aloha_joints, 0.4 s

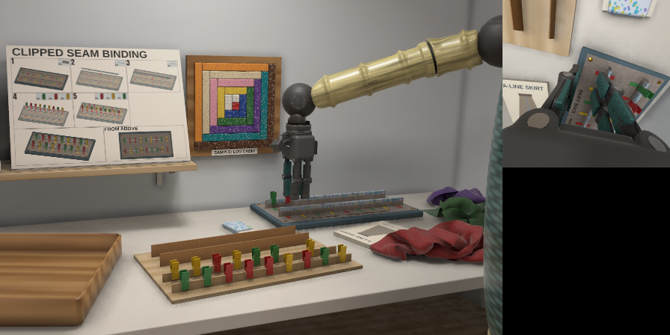R joints 105 22 62 82 107 71 -32, 855 -41 882, 2 -1 -100, 100 -8 2, 28. Torso joints 603. Base. Camera -306 699 1200, 87 -46 -19, -46 -89 2
[1.830, 0.384, 1.087, 1.432, 1.859, 1.233, -0.551, 0.25, 0.603, 0.000, 0.000, 0.000]

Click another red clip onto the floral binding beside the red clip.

[1.874, 0.388, 1.079, 1.658, 1.834, 1.192, -0.371, 0.25, 0.603, 0.000, 0.000, 0.000]
